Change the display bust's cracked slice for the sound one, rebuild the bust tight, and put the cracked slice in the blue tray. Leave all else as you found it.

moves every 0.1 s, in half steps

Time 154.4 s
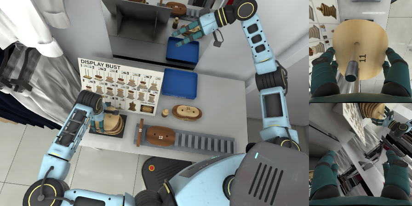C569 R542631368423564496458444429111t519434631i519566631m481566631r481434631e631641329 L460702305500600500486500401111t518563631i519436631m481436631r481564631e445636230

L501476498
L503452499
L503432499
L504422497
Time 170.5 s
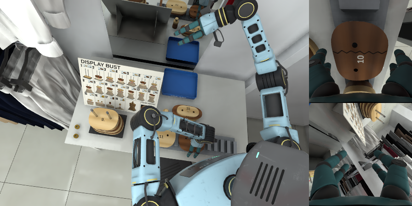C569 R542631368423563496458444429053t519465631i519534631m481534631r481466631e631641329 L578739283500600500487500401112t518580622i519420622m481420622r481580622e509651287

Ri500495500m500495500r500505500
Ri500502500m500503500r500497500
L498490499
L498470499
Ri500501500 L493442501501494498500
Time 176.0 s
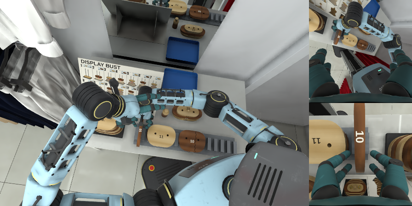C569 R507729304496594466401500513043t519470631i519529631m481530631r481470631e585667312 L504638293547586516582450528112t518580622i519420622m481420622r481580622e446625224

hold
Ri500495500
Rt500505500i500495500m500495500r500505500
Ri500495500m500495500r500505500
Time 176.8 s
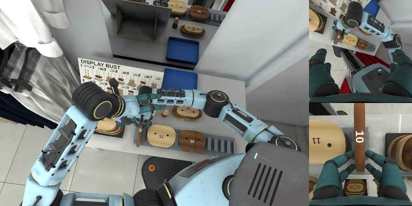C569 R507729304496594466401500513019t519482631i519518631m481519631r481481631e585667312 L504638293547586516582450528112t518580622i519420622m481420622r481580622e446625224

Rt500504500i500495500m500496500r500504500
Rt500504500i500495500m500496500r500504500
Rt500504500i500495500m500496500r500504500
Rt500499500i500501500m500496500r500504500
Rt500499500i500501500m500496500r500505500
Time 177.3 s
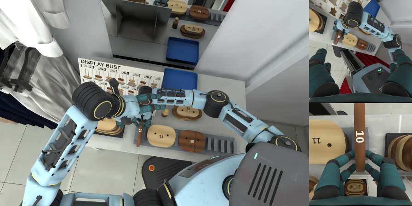C569 R507729304496594466401500513014t519484631i519515632m481515631r481485631e585667312 L504638293547586516582450528112t518580622i519420622m481420622r481580622e446625224

Rt500506498i500490496m500492497r500508497
Rt500519492i500472486m500475487r500525487
Rt500528485i500460473m500462474r500538474
Rt500529482i500458468m500459469r500540469
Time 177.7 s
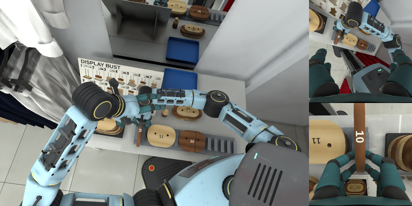C569 R507729304496594466401500513009t519487630i519512631m481513630r481487630e585667312 L504638293548586516582450528112t518580622i519420622m481420622r481580622e446625224

Ri500459469m500460470r500540470
R503482499t500528483
R503452499
R507416499500498504500i500459468
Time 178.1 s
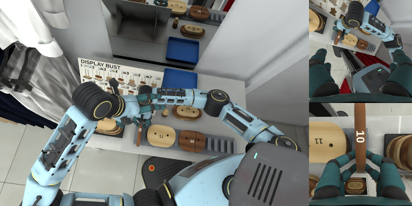C569 R507725304496594466401500513009t519488630i519513631m481513630r481488630e585666313 L504638293548586516582450528112t518580622i519420622m481420622r481580622e446625224

R511388501498494512500
R519374506493486528500
R533368511486476550500e588488551
R545368518483470568500e619504550
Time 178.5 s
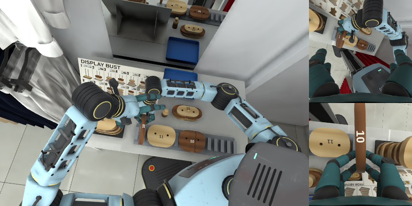C569 R509705306482591462402483505009t519488630i519513631m481513630r481488630e593662319 L504638293548586516582450528112t518580622i519420622m481420622r481580622e446625224

R552368522483466580500e629516540
R554368523486464586500
R554370523490464588500
R552370522493466590500
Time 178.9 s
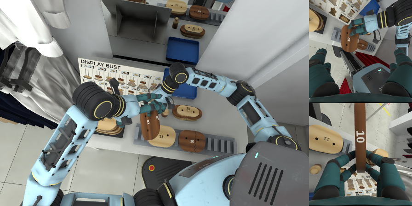C569 R517684309452572450420440490009t519488630i519513631m481513630r481488630e613665325 L504638293548586516582450528112t518580622i519420622m481420622r481580622e446625224

R550372521495470591500
R542392519496476578500
R529430514497486551500
hold
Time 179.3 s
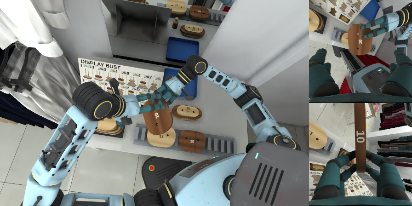C569 R522668312435549442450415483009t519488630i519513631m481513630r481488630e625671323 L504638293548586516582450528112t518580622i519420622m481420622r481580622e446625224

R506488501499498511500
hold
hold
hold
hold
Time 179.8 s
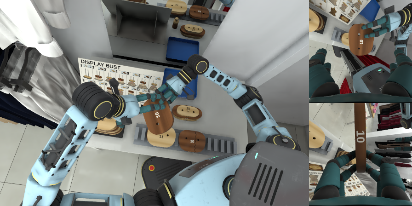C569 R522667312434547442453413483009t519488630i519513631m481513630r481488630e625672322 L504638293547586516582450528112t518580622i519420622m481420622r481580622e446625224

hold
L523534504502500501500
L545570509504500500500
L563600514506500501500
L568610517
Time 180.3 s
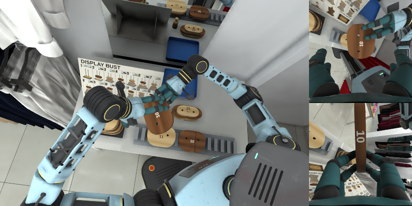C569 R522667312434547442453413483009t519488630i519513631m481513630r481488630e625672322 L509646295547586518582450528112t518580622i519420622m481420622r481580622e445627225

L567610519504500500500
L565606518e500516532
L554586514e503510531
L540564511
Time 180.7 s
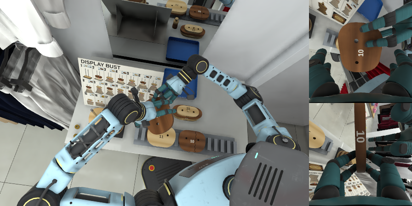C569 R522667312434547442453413483009t519488630i519513631m481513630r481488630e625672322 L519663298547586519582450527112t518580622i519420622m481420622r481580622e445629230

Rt500527484i500458467r500539471 L523536504
hold
hold
hold
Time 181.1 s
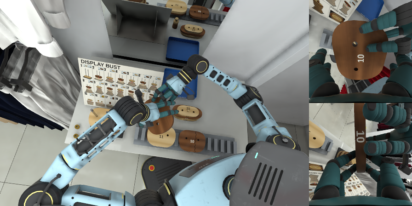C569 R522667312434547442453413483009t519487630i519512631m481513630r481488630e625672322 L522668299547586519582449527112t518580622i519420622m481420622r481580622e445630231

hold
L503500499t500495504i500505504m500505504r500495504
Lt500489508i500511508m500511508r500489508
Lt500489507i500512507m500512507r500489507
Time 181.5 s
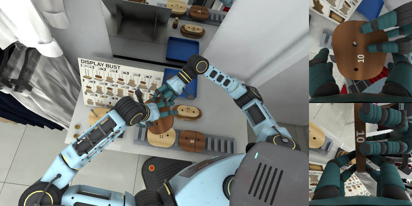C569 R522667312434547442453413483009t519487630i519512631m481513630r481488630e625672322 L522668299547586519582449527112t518573627i519426627m481426627r481574627e445630232

Lt500487506i500513506m500513506r500488506
Lt500493502i500506502m500506502r500495502
Lt500495502i500509503m500509503r500491503
Lt500487504i500522506m500522506r500479506
Lt500478505i500536506m500536506r500465506
Lt500477504i500536505m500536505r500465505
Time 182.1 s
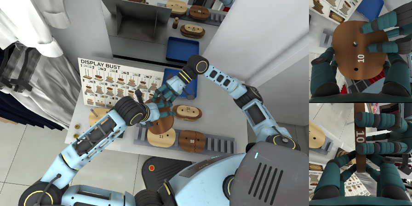C569 R522667312434547442453413483009t519487630i519512631m481513630r481488630e625672322 L522668299547586519582449527112t518564631i519435631m481435631r481564631e445630232

Lt500478505
Li500536505
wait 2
R501500498t500515493i500476487m500477488r500522489
Rt500499500i500499500m500501500r500501500
Rt500498500i500502500m500502500r500498500
Rt500496500i500504500m500504500r500496500
Rt500490500i500512500m500510500r500490500
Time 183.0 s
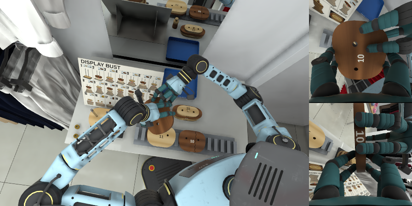C569 R522667312434547441453413483015t519484630i519515631m481516631r481485631e625672322 L522668299547586519582449527112t518564631i519435631m481435631r481564631e445630231

Rt500483500i500517499m500515500r500483500
Rt500488501i500513500m500512500r500487500
Ri500507500
Rr500498500
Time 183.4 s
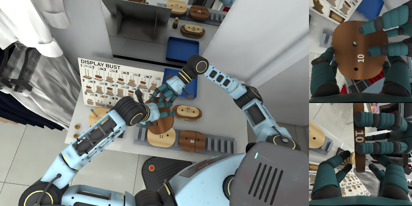C569 R522667312434547441453413484043t519470631i519529631m481529631r481470631e625672322 L522668299547586519582449527112t518564631i519435631m481435631r481564631e446630232

hold
R510492503
R524482515
R537474528
R546468537
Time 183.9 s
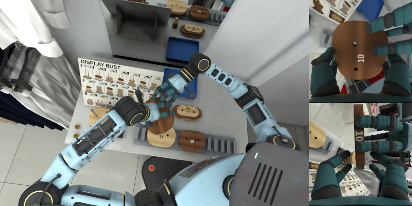C569 R525666314434547442453413484044t519470631i519530631m481530631r481470631e627671323 L522668299547586519582449527112t518564631i519435631m481435631r481564631e446630232

R549456543
R550436546499498502500
R531412538498498503500e501454519 L484498500503516504500
R500390516498498508500 L452500503509542512500
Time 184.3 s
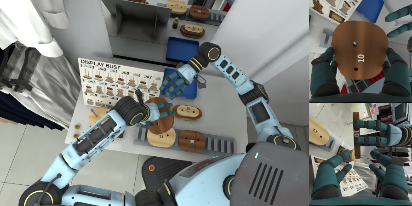C569 R532657321434546441454413484044t519470631i519530631m481530631r481470631e629667324 L521668299547586519582450525112t518564631i519435631m481435631r481564631e445630232

R468376496497500510500 L424502506513568518500
R450370483496500511500 L407502508517584523500
R444368478495500513500 L400502506517592523500
R445366476497500514500 L400502506518594526500
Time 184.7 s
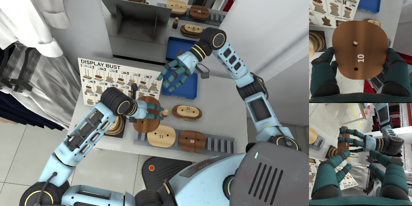C569 R526636321432542440458410485044t519470631i519530631m481530631r481470631e621657328 L508669300543590508590458486112t518564631i519435631m481435631r481564631e445632231

R446366477497500514500 L402502507518594526500
R448366478497500514500 L404500508518594526500e505492519
R448366478495500513500e431414496 L403500506518594526500
R449366476495500513500 L403500506517594528500
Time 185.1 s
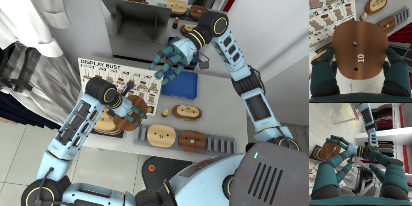C569 R516615318430536439465407487044t519470631i519530631m481530631r481470631e609645328 L492669301532595497574474438112t518564631i519435631m481435631r481564631e446632233

R451364477497502514500 L403502506517594528500
R450364479497502514500 L403502506517594528500
R460388482 L403502506517594528500
R476428486 L403500506517594528500
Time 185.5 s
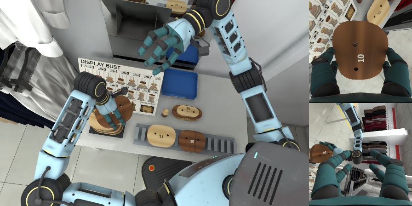C569 R508594315428530438470405488044t519470631i519530631m481530631r481470631e598630325 L475670303516599495535489407112t518564631i519435631m481435631r481564631e446632233

R490466492 L409514504518588526500
L422536505515576522500
L445548504511556517500
L470544501
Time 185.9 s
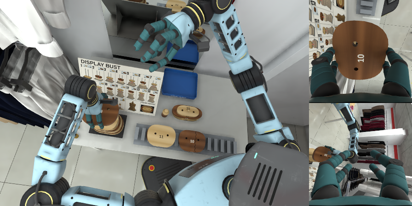C569 R506590314427529438471405489044t519470631i519530631m481530631r481470631e596627323 L461675304503600499492499400112t518564631i519435631m481435631r481564631e445634230

R504498497499500502500 L487530499
hold
L501504498501502503500
hold
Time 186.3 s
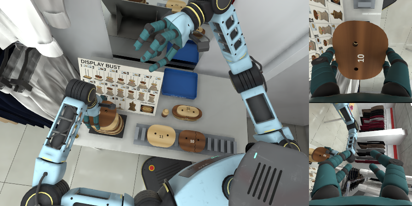C569 R506589314427528438472405489044t519470631i519530631m481530631r481470631e596627323 L459679304500600500486500401112t518564631i519435631m481435631r481564631e444635229

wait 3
R504500497
R505500498
L504496497
hold
hold
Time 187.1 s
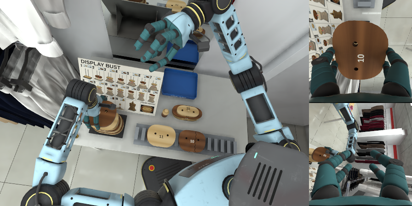C569 R506590314427528438472405489044t519470631i519530631m481530631r481470631e596627323 L459679304500600500486500401112t518564631i519435631m481435631r481564631e444635229

hold
L503496499
L502496501497500501500
L502500501
L503506499
L503510499
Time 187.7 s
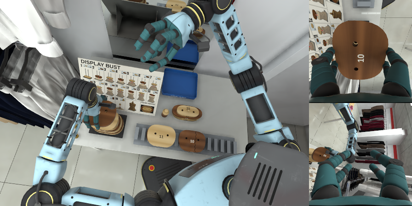C569 R506590314427528438472405489044t519470631i519530631m481530631r481470631e596627323 L459679304500600499486499401112t518564631i519435631m481435631r481564631e445635230

L501510498
L501508498
hold
hold
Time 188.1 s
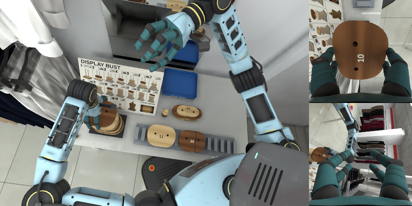C569 R507590314427528438472405489044t519470631i519530631m481530631r481470631e596627323 L459681304500600499486499401112t518564631i519435631m481435631r481564631e445636230

hold
R504498497
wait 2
L501528498
L501558498e499510497
L501584498e498518499
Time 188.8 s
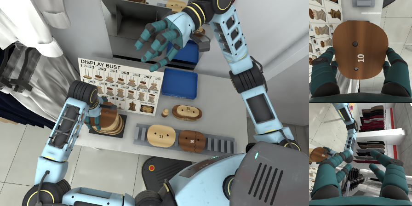C569 R507589314427528438472405489044t519470631i519530631m481530631r481470631e596627323 L459684304500600499486499401112t518564631i519435631m481435631r481564631e444637229

L501592498e499518497
L501594498
L501592498
L501574498
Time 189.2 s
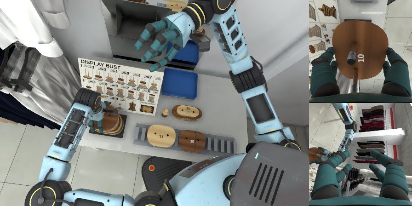C569 R507589314427528438472405489044t519470631i519530631m481530631r481470631e596627323 L459699304500600499486499401112t519564631i519435631m481435631r481564631e444640229

L501552498
hold
hold
hold
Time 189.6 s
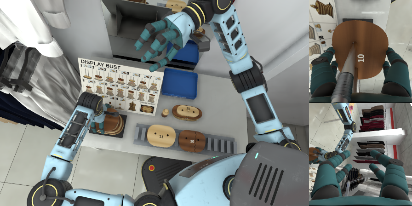C569 R507589314427528438472405489044t519470631i519530631m481530631r481470631e596627323 L459706304500600499486499401112t519564631i519435631m481435631r481564631e444642229

hold
L501502498
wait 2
Lt500489503i500518505m500518505r500484504
Lt500501500i500501500m500501500r500501500
Lt500502500i500498500m500498500r500502500
